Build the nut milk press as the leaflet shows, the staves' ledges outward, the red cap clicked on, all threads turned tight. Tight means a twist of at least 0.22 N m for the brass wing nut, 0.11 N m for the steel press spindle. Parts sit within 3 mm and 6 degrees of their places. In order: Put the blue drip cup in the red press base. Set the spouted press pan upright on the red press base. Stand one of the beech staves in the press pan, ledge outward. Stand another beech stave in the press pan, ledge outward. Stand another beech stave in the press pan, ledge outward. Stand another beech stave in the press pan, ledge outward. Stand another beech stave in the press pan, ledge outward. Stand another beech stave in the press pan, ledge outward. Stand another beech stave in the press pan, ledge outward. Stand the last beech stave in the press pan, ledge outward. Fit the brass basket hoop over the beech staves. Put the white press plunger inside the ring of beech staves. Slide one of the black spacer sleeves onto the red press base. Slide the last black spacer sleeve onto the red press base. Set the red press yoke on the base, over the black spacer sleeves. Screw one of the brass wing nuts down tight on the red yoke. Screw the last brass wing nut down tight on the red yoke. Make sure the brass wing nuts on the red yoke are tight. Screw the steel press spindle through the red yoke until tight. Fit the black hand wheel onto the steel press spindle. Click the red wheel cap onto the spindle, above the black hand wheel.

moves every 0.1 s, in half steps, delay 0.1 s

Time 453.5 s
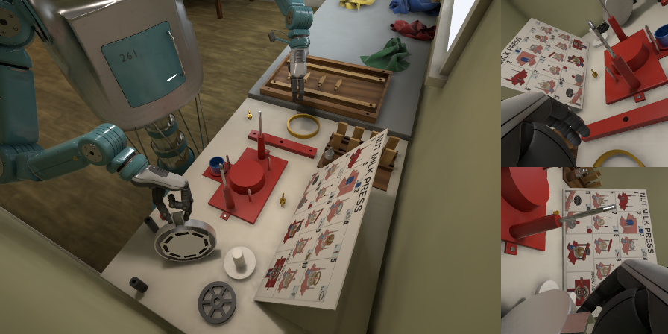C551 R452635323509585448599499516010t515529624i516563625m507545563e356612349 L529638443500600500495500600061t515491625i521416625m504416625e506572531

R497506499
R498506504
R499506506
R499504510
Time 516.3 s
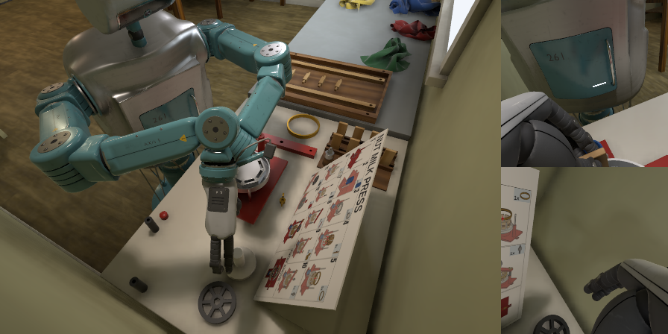C551 R485622304500600500488500401096t515488623i521605625m504606625e415586327 L476643381521589541591498458003t515463624i521445626m504444625e510595413

hold
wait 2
Lt500493497i500505498m500502499
Lt500501500i500501500m500501500
Li500499500m500499500
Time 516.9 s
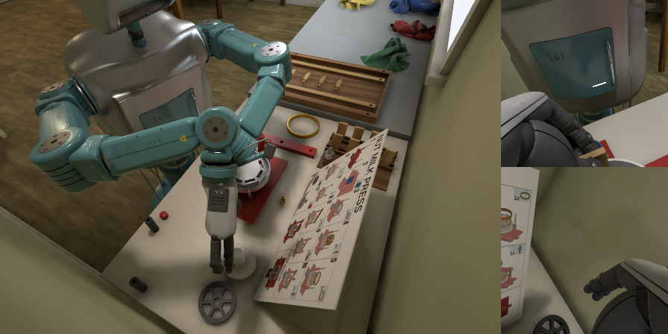C551 R485622304500600500488500401096t515488623i521605625m504606625e415586327 L476643381521589541591498458004t515463624i521445626m504444625e510595413

Lt500501500i500498500m500498500
Lt500501500i500497500m500497500
Lt500502500i500497500m500497500
Lt500506500i500492500m500494500
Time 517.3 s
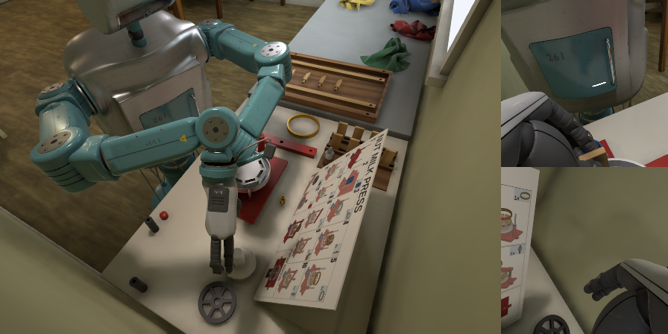C551 R485622304500600500488500401096t515488623i521605625m504606625e415586327 L476644381521589541591498458008t515465625i522443626m503442625e510595413

Lt500505500i500493499
Li500495499
Li500499500m501499500
hold
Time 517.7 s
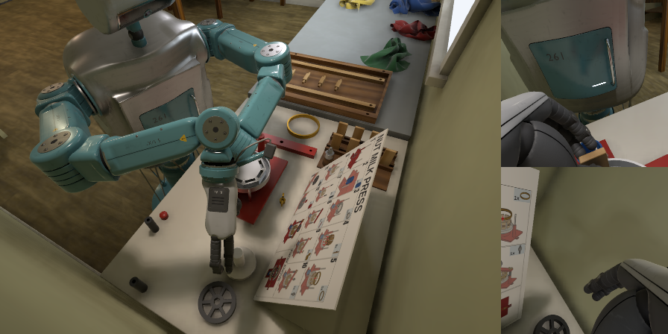C551 R485622304500600500488500401096t515488623i521605625m504606625e415586327 L476644381521589541591498458019t515470625i522436625m503436625e510595413

hold
hold
hold
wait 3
R500488500e503510500 L498490501e502528503
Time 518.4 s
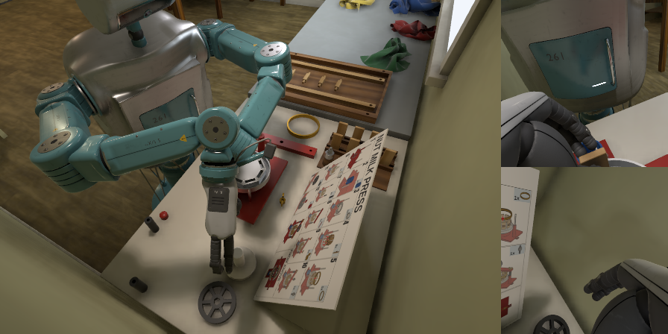C551 R485622304500600500488500401096t515488623i521605625m504606625e415586327 L476644381521589541591498458020t515471625i521436626m504436625e510595413

R498470501e507518507 L498472501499500498500e495548506
R500454503499500498500e512512516 L500458503e486516508
R497446502499500498500e512500523 L500450503e480466507
R498450501e515496528 L498450501e482442506
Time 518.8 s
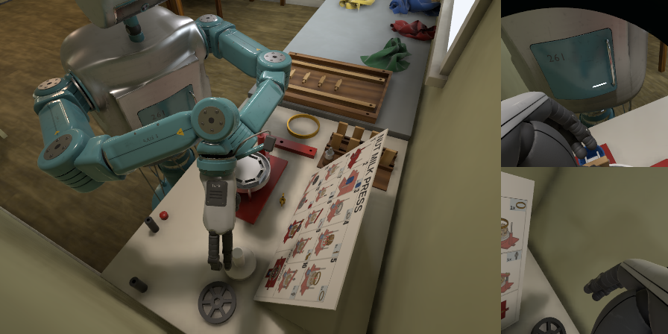C551 R485616304501600500488500401096t515488623i521605625m504606625e417588329 L476638381521589540591497458020t515471625i521436626m504436625e509600414

R500462497e517494530 L502458499e481444504
R503476498e513490528 L502470499e481452504
R503490498501500502500e507494520 L502488499501500502500e485470503
hold
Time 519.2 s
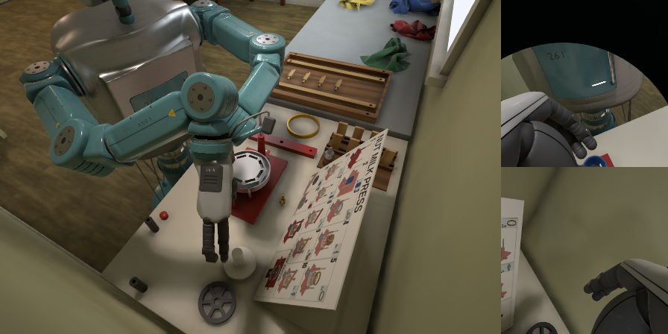C551 R485607304501600500488500401096t515488623i521605625m504606625e420586335 L476629381521589540591497458020t515471625i521436626m504436625e505589416

hold
hold
hold
hold
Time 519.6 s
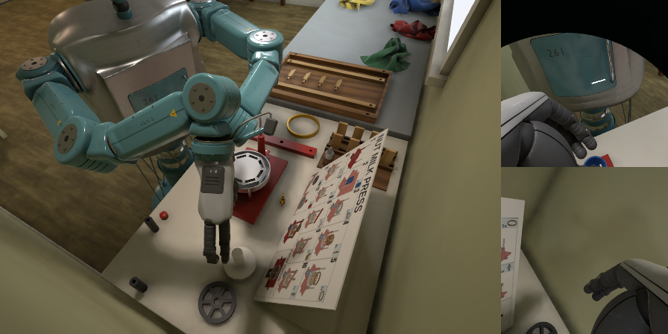C551 R485607304500600501488501401096t515488623i521605625m504606625e420586336 L476629381521589541591498458020t515471625i521436626m504436625e504587416

hold
hold
hold
hold
hold
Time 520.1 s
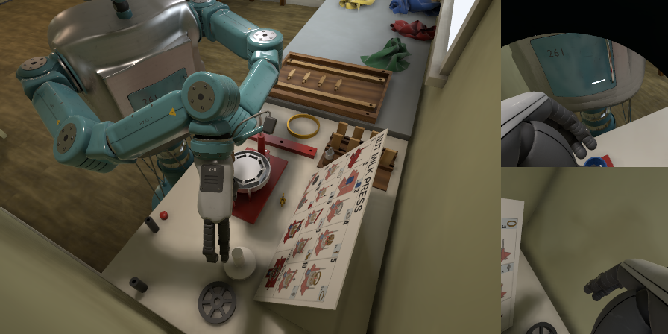C551 R485607304500600501488501401096t515488623i521605625m504606625e420586336 L476629381521589541591498458020t515471625i521436626m504436625e504587416

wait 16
R500508500500492500500 L512502503498494501500e513492511
R500516500500482500500e476506480 L529504509496486501500e528484525
R500532500498468501500e458508466 L555506515492472503500e551490547
R498542501499456498500e448520461 L578508523489462505500e567500570
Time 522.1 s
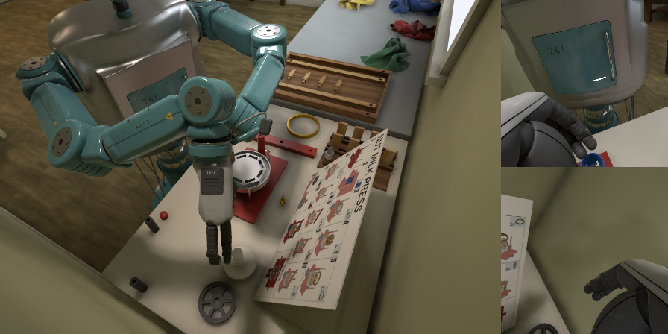C551 R485609304500600500497500400096t515488623i521605625m504606625e418587334 L480629383517590540593498465020t515471625i521436626m504436625e507586418

R500550503500448500500e445534465 L603512530485452503500e577506593
R501546502500450500500 L616514535482444503500e575506608
R501536502500462500500 L622516536481440501500e565508614
R500524500502476499500 L623514537482440498500e551508611
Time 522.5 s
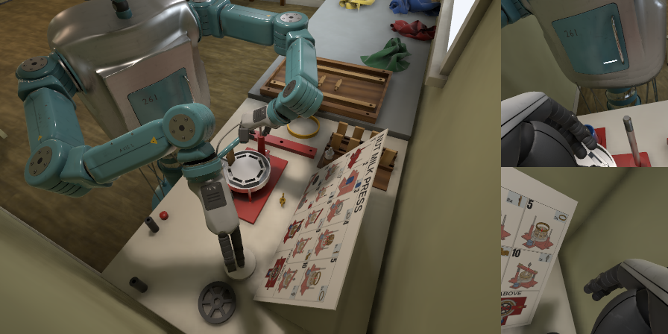C551 R485619304500600499532499405096t515488623i521605625m504606625e407593327 L501632389501594533600499502020t515471625i521436626m504436625e523586436

R500510500502488499500 L620516537482440496500
L618518538482440496500
R500500500 L618524538483440493500
L617528536483442490500
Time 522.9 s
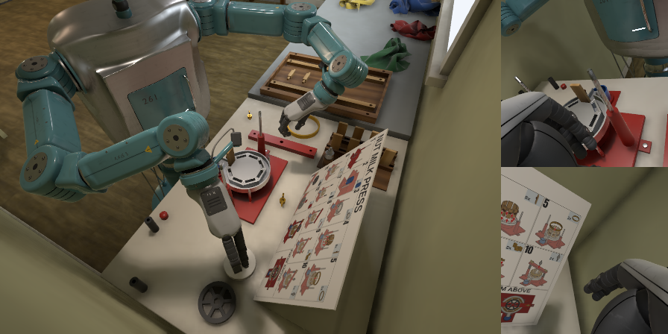C551 R485621305501600500540500408096t515488623i521605625m504606625e404595326 L527636396491598518589500545020t515471625i521436626m504436625e531589459

L615534536486442488500
L609538535486444488500
L597536532489450488500
L580530526492458489500e500504537
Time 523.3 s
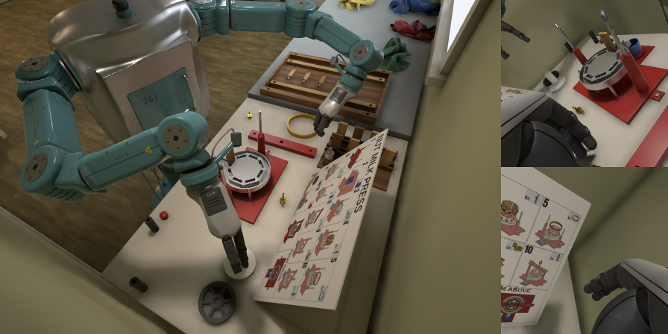C551 R485621305501600500540500408096t515488623i521605625m504606625e404595326 L551644403495600504563500578020t515471625i521436626m504436625e533592475

L556522516494470492500
L536514509495482494500
L518508504
hold
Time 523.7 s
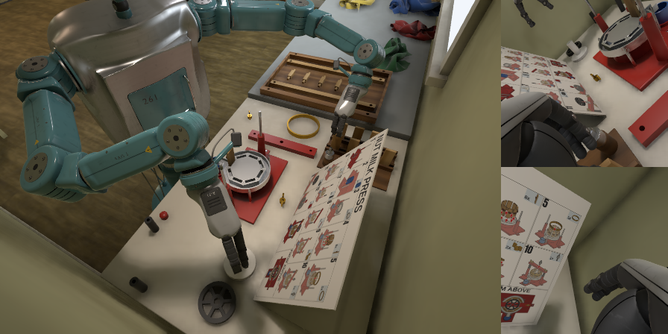C551 R485621305501600500539500408096t515488623i521605625m504606625e404595326 L562648406500600500546500589020t515471625i521436626m504436625e533593481

L499500498500500500500
hold
L498500501
hold
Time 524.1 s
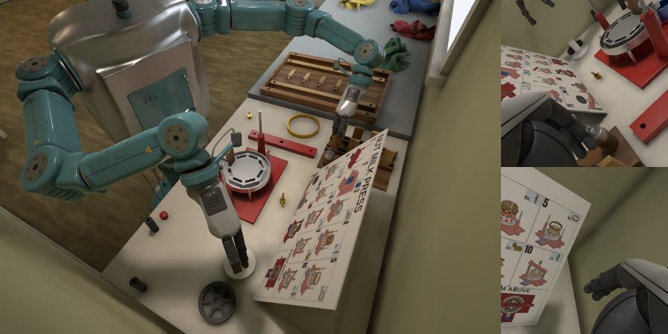C551 R485621305501600500539500408096t515488623i521605625m504606625e404595326 L562648406500600500546500589020t515471625i521436626m504436625e533593481

hold
L500504500
L500512497
L500522497
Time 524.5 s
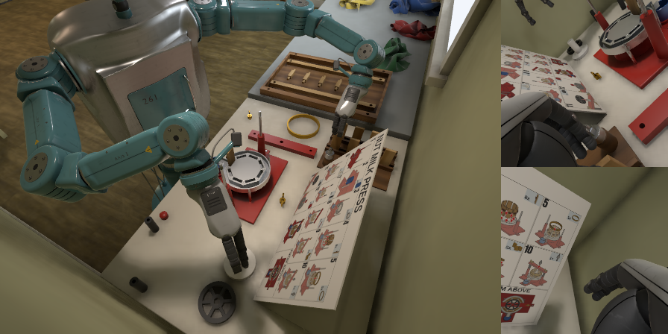C551 R485621305501600500539500408096t515488623i521605625m504606625e404595326 L562649406500600500546500589020t515471625i521436626m504436625e532594481

L499528498
L500530500
L500528500
L500520500
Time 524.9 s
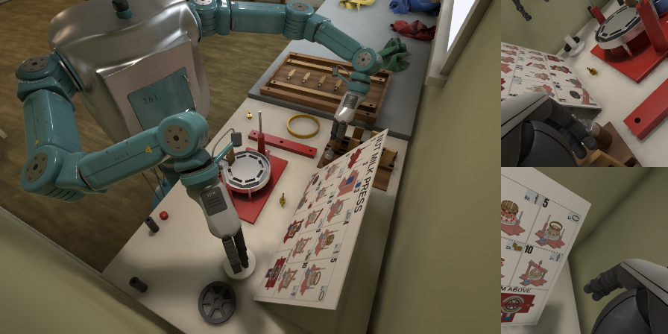C551 R485621305501600500539500408096t515488623i521605625m504606625e404595326 L562655406500600500546500589020t515471625i521436626m504436625e532596480

L500510500
L500504500
hold
Lt500496500i500505500m500503500
Lt500494500i500507500m500505500
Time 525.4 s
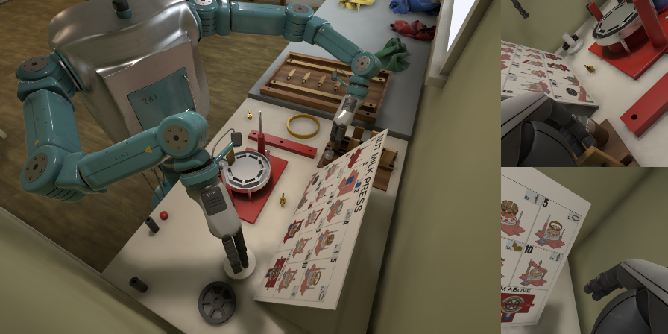C551 R485621305501600500539500408096t515488623i521605625m504606625e404595326 L562657406500600500546500589020t515471625i521436626m504436625e532597480

Li500507499m500505500
Lt500495500i500507499m500505500
Lt500495500i500506500m500505500
Lt500499500i500502500m500505500
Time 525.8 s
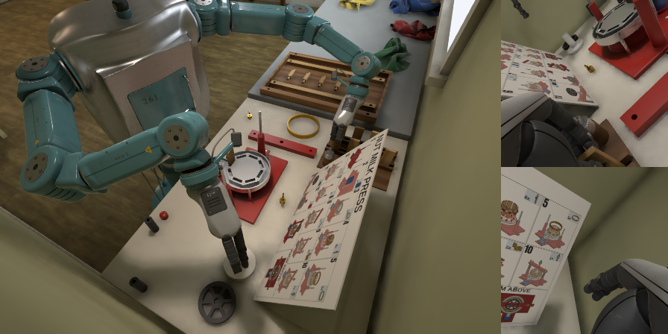C551 R485621305501600500539500408096t515488623i521605625m504606625e404595326 L562657406500600500546500589007t515465625i522444625m504441625e532597480

Li499499500m500503500
Lt501493498i499505498m500501499
Lt501487496i499508497m500501498
Lt502484495i499511496m500503498
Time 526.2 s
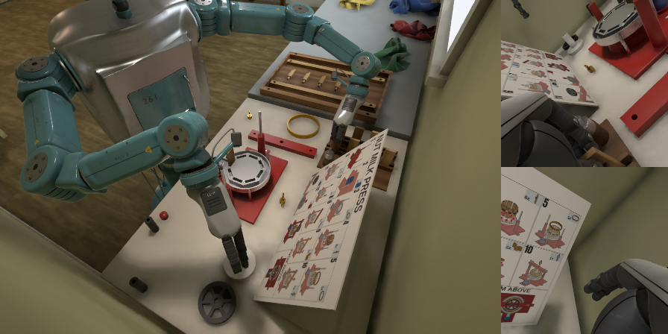C551 R485621305501600500539500408096t515488623i521605625m504606625e404595326 L562657406500600500546500589005t515465625i521445626m504444626e532597480

Lm500504498
Lt502486495
hold
hold
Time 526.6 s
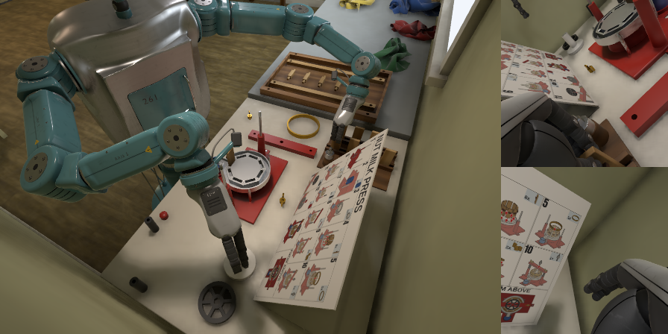C551 R485621305501600500539500408096t515488623i521605625m504606625e404595326 L562657406500600500546500589003t515463624i521445626m504444625e532597480

L500492500
L496480498
L482460496502496499500
L467444492504490499500
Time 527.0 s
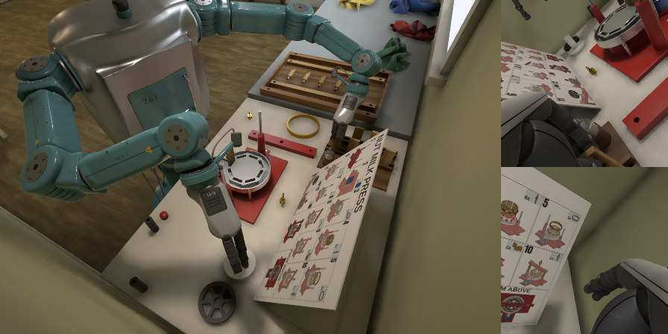C551 R485621305501600500539500408096t515488623i521605625m504606625e404595326 L561654406500600500546500589003t515463624i521445626m504444625e532596480

L449430485504484499500e501460532
L433422479506480501500
L419418477507478503500
L412422474508474501500
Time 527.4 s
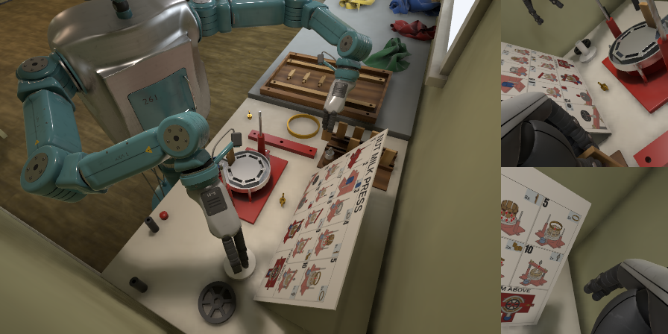C551 R485621305501600500539500408096t515488623i521605625m504606625e404595326 L549639402500600504535496594003t515463624i521445626m504444625e532589486

L406434472508472501500
L400450471507470503500
L392470469508468504500e502470482
L388486467509466506500
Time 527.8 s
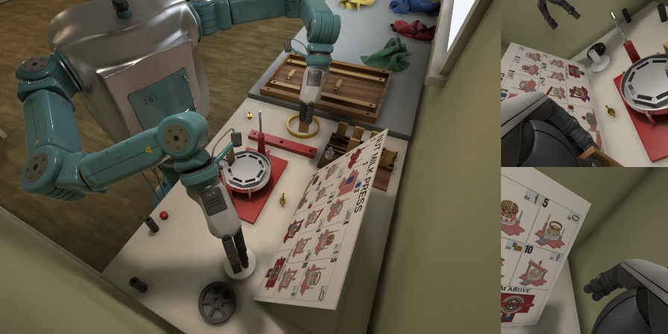C551 R485621305501600500539500408096t515488623i521605625m504606625e404595326 L529626397498600509514491599003t515463624i521445626m504444625e532583487

L384496465509466506500
L385506467509466506500
L392522469509468506500
L400536471507470507500
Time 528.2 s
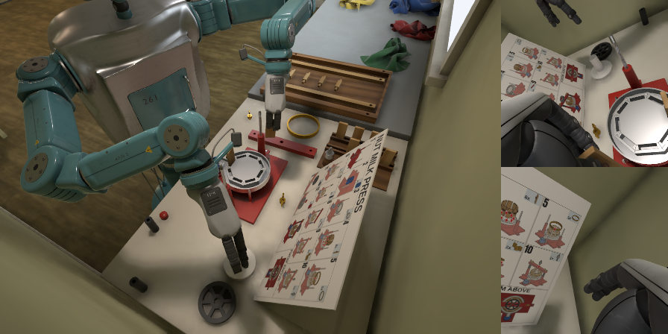C551 R485621305501600500539500408096t515488623i521605625m504606625e404595326 L504626390493599515491484598003t515463624i521445626m504444625e533577476

L417546474505474506500t501487496e493500429
L434550481504480505500
L457542489502486503500
L475530493501492502500
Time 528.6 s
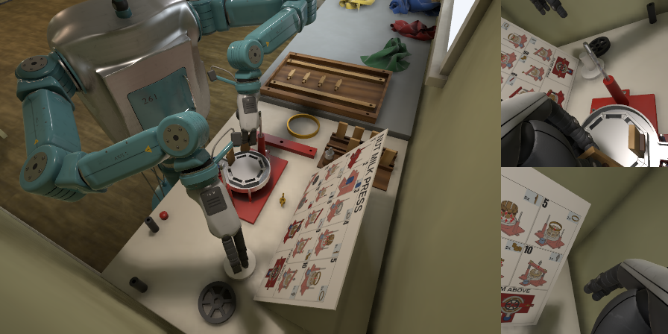C551 R485621305501600500539500408096t515488623i521605625m504606625e404595326 L487635385487598518475480595003t514463624i521446626m504444625e531577461

R500500500 L488514497501496502500
hold
hold
hold
hold
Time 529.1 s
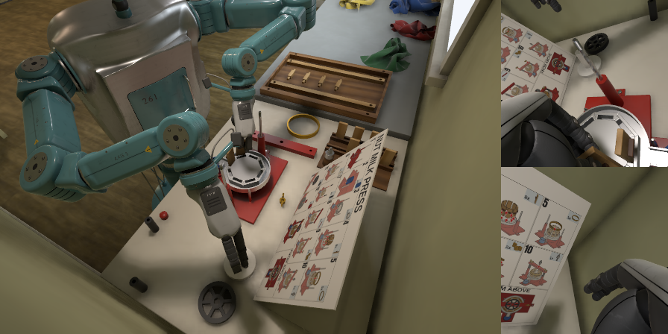C551 R485621305501600500539500408096t515488623i521605625m504606625e404595326 L485638385485597518473479594003t514463624i521446626m504444625e531579457

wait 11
L500500500499498498500
L500502500499494498500
L501502502499490498500
L501502502499488498500
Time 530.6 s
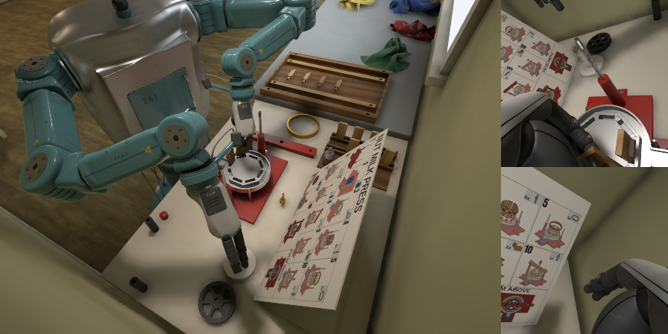C551 R485621305501600500539500408096t515488623i521605625m504606625e404595326 L485638385486598517470480593003t514463624i521446626m504444625e531579457

L501504502497490500500
L500506500499494498500
L502506499
L502506499500498500500
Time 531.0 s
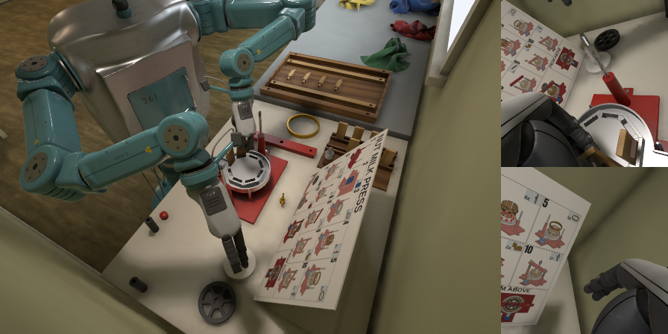C551 R485621305501600500539500408096t515488623i521605625m504606625e404595326 L485639385486598515464481591003t514463624i521446626m504444625e531580457

L503504500497500500500
L502502503494500499500
L497504507492500496500
L495506511488500494500
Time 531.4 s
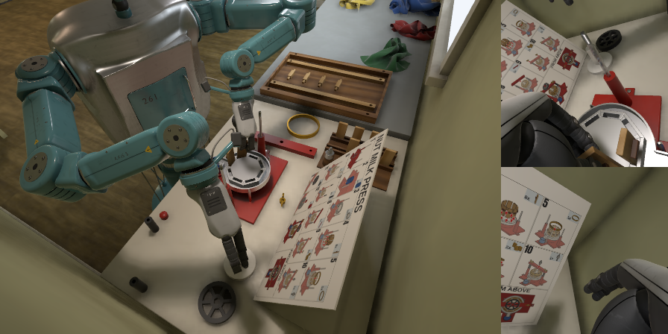C551 R485621305501600500539500408096t515488623i521605625m504606625e404595326 L486640385487598511463485592003t514463624i521446626m504444625e531581458

L494506509487500492500
L494506509489500491500
L491506509491500491500
L491508509491500491500
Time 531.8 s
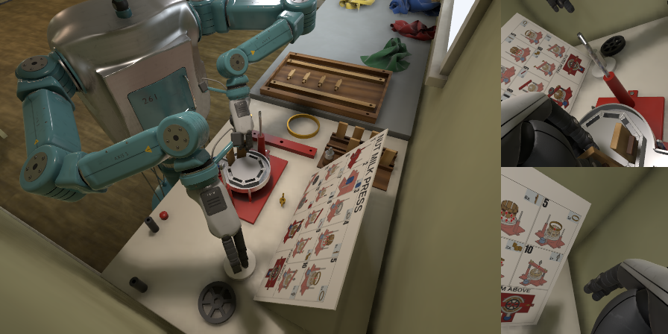C551 R485621305501600500539500408096t515488623i521605625m504606625e404595326 L485641387492600504463494593003t514463624i521446626m504444625e531582460

L490508507491500491500e500502493
L494508505494500492500
L495508504496500495500
L497510502498498497500
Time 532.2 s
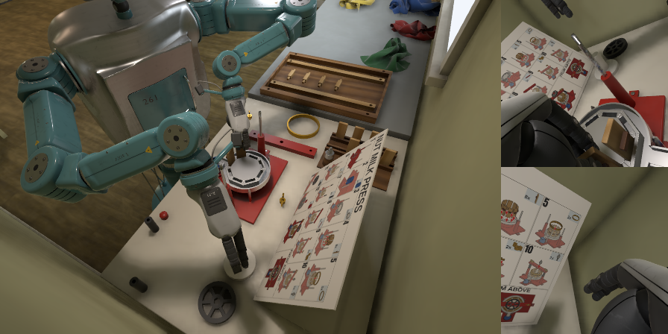C551 R485621305501600500539500408096t515488623i521605625m504606625e404595326 L483643388498600498463501593003t514463625i521446626m504444625e531583458

L498510504
L498508501
L500504500499500498500
L500502500
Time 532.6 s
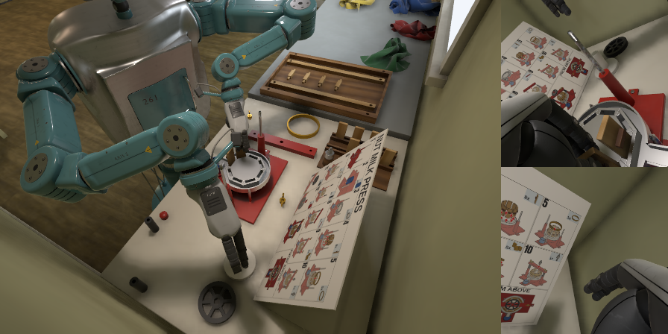C551 R485621305501600500539500408096t515488623i521605625m504606625e404595326 L483645388499600497462502592003t514463625i521446626m504444625e531585458

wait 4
Lt501489496i500508497
Lt500496499i500503499m500501499
Lt500501500i500499500m500499500
Lt500501500
Lt500502500i500498500m500498500
Lt500502500i500498500m500497500
Lt500505500i500494500m500495500
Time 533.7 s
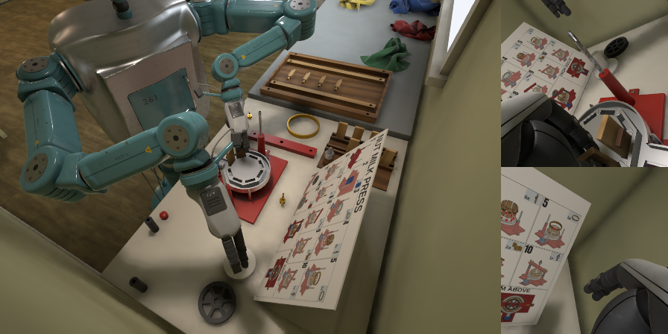C551 R485621305501600500539500408096t515488623i521605625m504606625e404595326 L483645388500600497462503592007t514465625i521444626m504442625e531585457

Lt501505500i500492500m500495500
Li500494500
Lt501501500
hold
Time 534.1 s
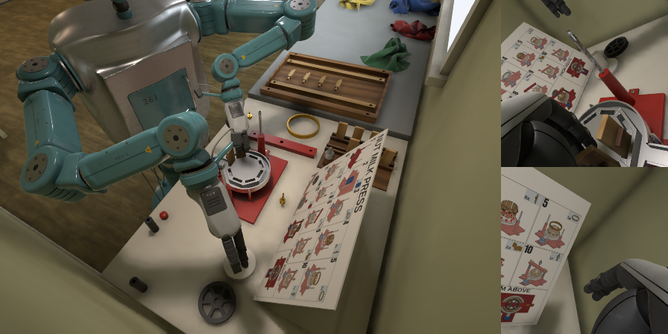C551 R485621305501600500539500408096t515488623i521605625m504606625e404595326 L483645388500600497462503592018t514470625i521437626m504437625e531585457

hold
hold
hold
hold
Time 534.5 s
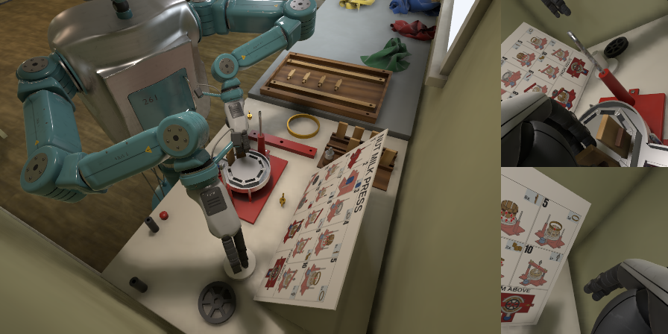C551 R485621305501600500539500408096t515488623i521605625m504606625e404595326 L483645388500600497462503592019t515470625i521436626m504436625e531585457

hold
hold
hold
Re510526510
